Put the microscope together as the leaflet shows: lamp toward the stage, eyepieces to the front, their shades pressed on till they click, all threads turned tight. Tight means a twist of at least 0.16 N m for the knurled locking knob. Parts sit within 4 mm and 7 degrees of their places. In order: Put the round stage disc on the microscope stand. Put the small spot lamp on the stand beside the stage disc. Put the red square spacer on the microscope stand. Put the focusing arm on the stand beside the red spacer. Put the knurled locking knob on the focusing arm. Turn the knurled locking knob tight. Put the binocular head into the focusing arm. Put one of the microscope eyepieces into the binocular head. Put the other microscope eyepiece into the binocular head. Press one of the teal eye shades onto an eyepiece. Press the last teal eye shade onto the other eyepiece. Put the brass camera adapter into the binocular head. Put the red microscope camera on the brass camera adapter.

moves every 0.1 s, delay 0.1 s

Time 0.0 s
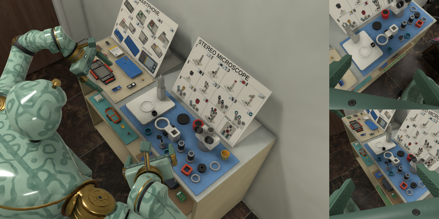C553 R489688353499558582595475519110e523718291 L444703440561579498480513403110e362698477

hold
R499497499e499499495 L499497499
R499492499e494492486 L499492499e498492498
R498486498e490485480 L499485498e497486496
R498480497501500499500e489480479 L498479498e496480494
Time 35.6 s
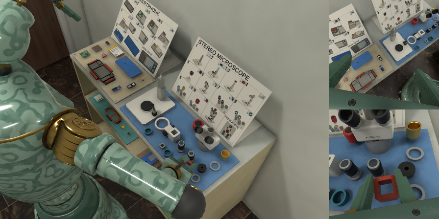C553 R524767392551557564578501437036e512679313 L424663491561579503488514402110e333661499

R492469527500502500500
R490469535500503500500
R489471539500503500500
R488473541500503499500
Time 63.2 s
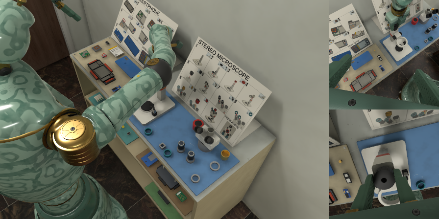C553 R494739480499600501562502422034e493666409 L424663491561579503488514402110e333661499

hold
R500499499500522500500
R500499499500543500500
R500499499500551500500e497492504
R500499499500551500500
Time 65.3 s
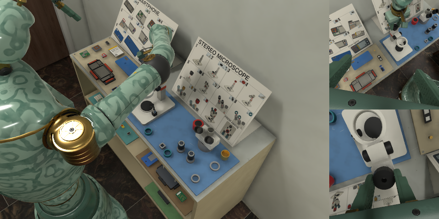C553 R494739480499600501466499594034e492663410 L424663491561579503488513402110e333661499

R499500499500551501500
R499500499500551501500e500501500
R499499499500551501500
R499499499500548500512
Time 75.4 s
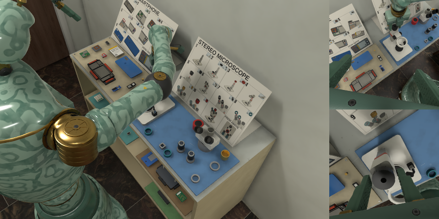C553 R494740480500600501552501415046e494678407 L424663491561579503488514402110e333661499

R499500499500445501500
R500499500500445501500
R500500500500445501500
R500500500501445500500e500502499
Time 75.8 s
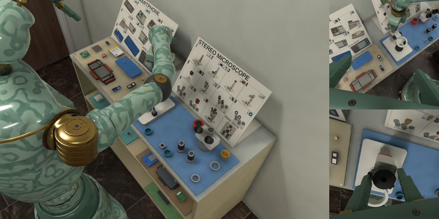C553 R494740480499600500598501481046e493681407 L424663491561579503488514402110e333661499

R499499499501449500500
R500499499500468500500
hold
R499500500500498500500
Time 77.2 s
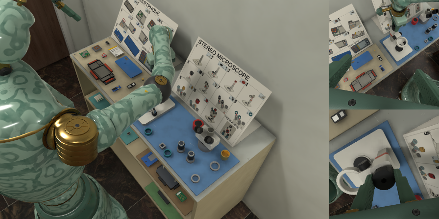C553 R495740480499600501593500536035e493681407 L424663491561579503488514402110e333661499

R498499500500555500500
R499499500500556500500e502494499
R499499500500555500500
R499499500500555499500
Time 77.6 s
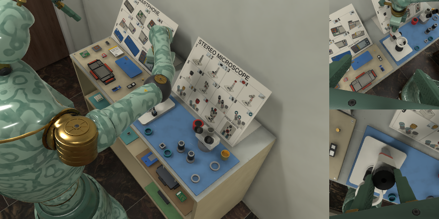C553 R494740480499600501590502457035e493680407 L424663491561579503488514402110e333661499

R500499500500555499500
R500499499500555499500e502493500
R500499499500555499500
R500498499500555499500
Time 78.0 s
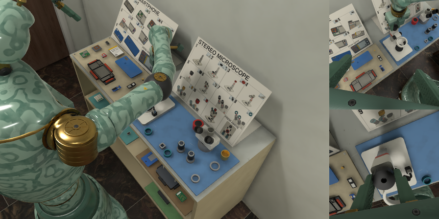C553 R494740480499600501531502405035e494678407 L424663491561579503488514402110e333661499

R500498499500555500500
R501498499500555500500
R501498498500556500500e501491502
R501498498500556499500
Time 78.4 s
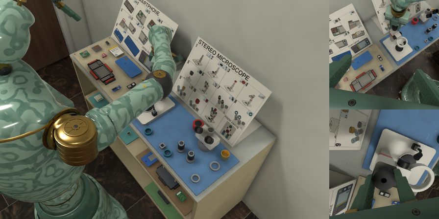C553 R494740480499600501451501413035e494675408 L424663491561579503488513402110e333661499

R500498498499555499500
R500498497499555500500
R500498497500555500500
R500498497500555500500e501491501
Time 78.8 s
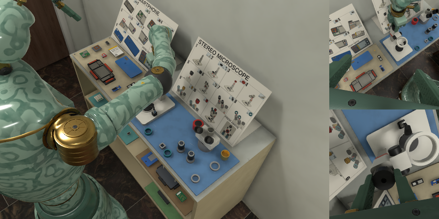C553 R494740481499600501403499477035e494673408 L424663491561579503488513402110e333661499

R500498497500555500500
R499498497499555500500
R499498497499555500500
R499498497499555500500
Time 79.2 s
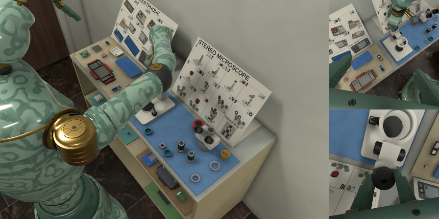C553 R495740480499600501417499555035e493670409 L424663491561579503488513402110e333661499

R499498497499555500500e498490502
R499498497500555500500
R498498498500555500500
R498497498500555500500
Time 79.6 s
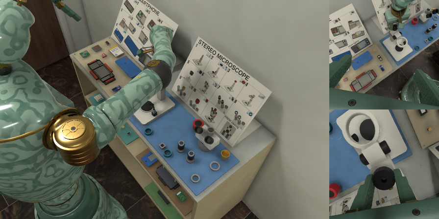C553 R495740480499600501484499599035e493667410 L424663491561579503488513402110e333661499

R498497499500555500500
R498497499500551500512e497491503
R498497499500532500500
R499498499500512500500
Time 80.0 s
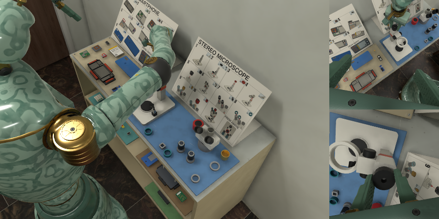C553 R494740480499600501556500583047e492664410 L424663491561579503488514402110e333661499

hold
R501500500500496500500
R500499500500477500500
R499499499500456500500
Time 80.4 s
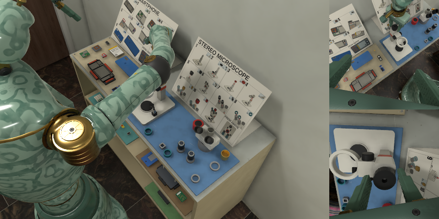C553 R494740480499600501555500584047e492665410 L424663491561579503488514402110e333661499

R500500499500447500500
R500500499500445500500e501506501
R500500499499445500500
R500499500500445500500
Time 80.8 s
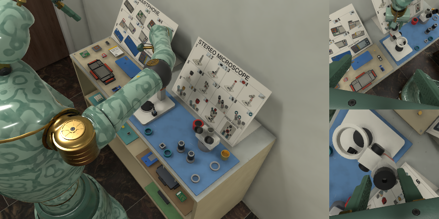C553 R494740480499600501480499598047e493667409 L424663491561579503488514402110e333661499

R500500500500445500500
R500500499500445500500
R500500499500445500500
R499500499500445500500e501504499
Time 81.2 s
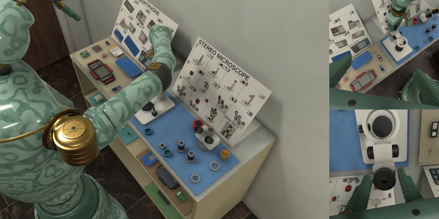C553 R494740480499600501415499552047e494671408 L424663491561579503488514402110e333661499

R499500500500445500500
R500499500500445500500
R500500499500445500500
R500500499500445500500
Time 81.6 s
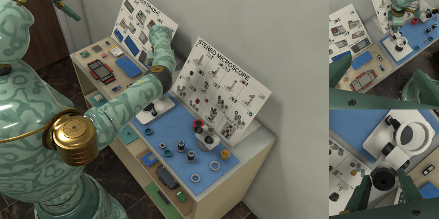C553 R494740480499600501404499473047e494674408 L424663491561579503488514402110e333661499

R499500500500446500500
R499500500500446500500e500503500
R500499500500445500500
R500499499500445500500
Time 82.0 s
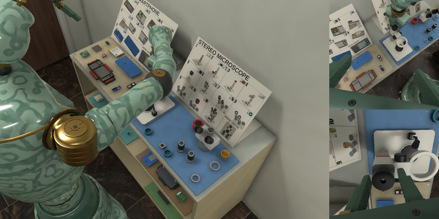C553 R494740480499600501453500412047e494676408 L424663491561579503488514402110e333661499

R500500499500445500500
R500500499500445500500
R499499500500445500500
R499500500500445500500e499503500
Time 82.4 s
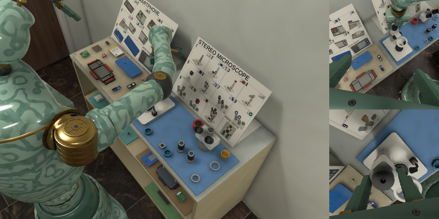C553 R494740480499600501533501406047e494679407 L424663491561579503488514402110e333661499

R499500500500445501500
R500499500500445501500
R500500499500445500500
R499500499501445500500
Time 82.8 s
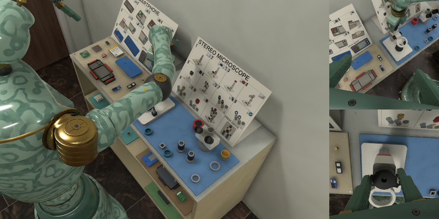C553 R494740480499600501592501460047e493681407 L424663491561579503488514402110e333661499

R500500499501445500500
R500499500500449501500e498501501
R500499500500468500500
R500499500500488500500
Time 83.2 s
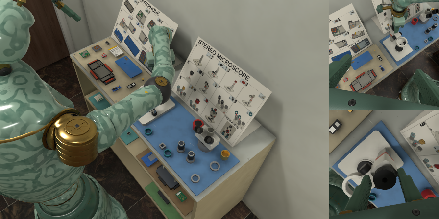C553 R494740480498600501594501534047e493682407 L424663491561579503488514402110e333661499

hold
R499500499500501500460
R499500500500501500460
R500500500500500500460
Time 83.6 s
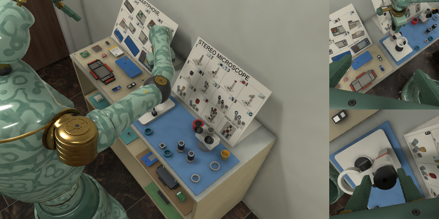C553 R495740480499600501593500538035e493682407 L424663491561579503488514402110e333661499

R498499500500500500490
R498499500500500500490
R498499500500500500490
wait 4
R498499500500522500500
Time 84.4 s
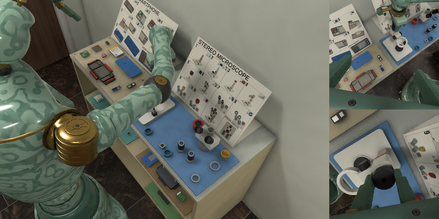C553 R495740480499600501593501538035e493682407 L424663491561579503488514402110e333661499

R498499500500544500500
R498499500500552500500
R498499500500553500500e502494500
R499499500500553499500
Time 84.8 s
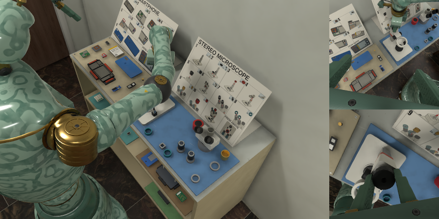C553 R494740480498600501595502469035e493681407 L424663491561579503488514402110e333661499

R499499500500553499500
R500499500500553499500
R500499500500553499500
R500499499500553499500e501492502
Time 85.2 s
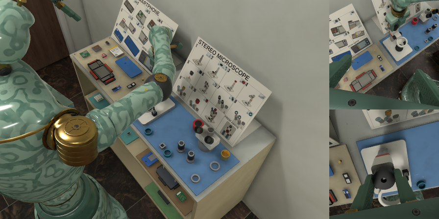C553 R494740480499600501545502411035e494679407 L424663491561579503488514402110e333661499

R501499499499553499500
R501499499499553499500
R501499499499553499500
R501499498499552500500
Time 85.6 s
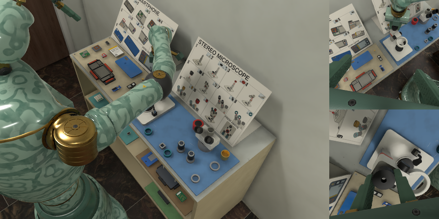C553 R494740480499600501468501405035e494677408 L424663491561579503488514402110e333661499

R501499498499552500500
R501499498499553500500e500491502
R501499497499553500500
R500499497499553500500
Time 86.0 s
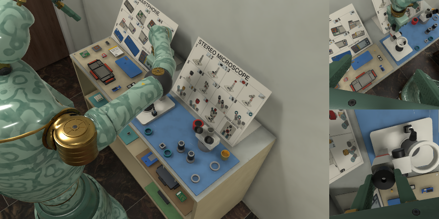C553 R494740481499600501411500455035e494674408 L424663491561579503488513402110e333661499

R500499497499553500500
R500499497499553500500
R500499498500552500500
R500499500500543500500e499492501
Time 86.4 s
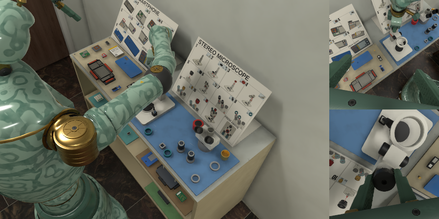C553 R494740480499600500404499529036e494672408 L424663491561579503488514402110e333661499

R500499500500534500500
R500499500500529499500
R500499499500528500500
R501499500500528500500
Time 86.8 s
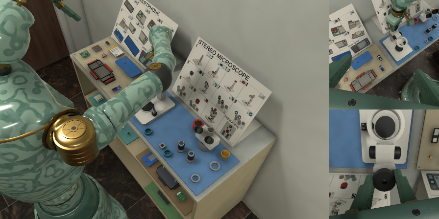C553 R494740480499600500427499568036e493670409 L424663491561579503488514402110e333661499

R501499500500526499500
R501499500500517499500
hold
R500499499500502500500
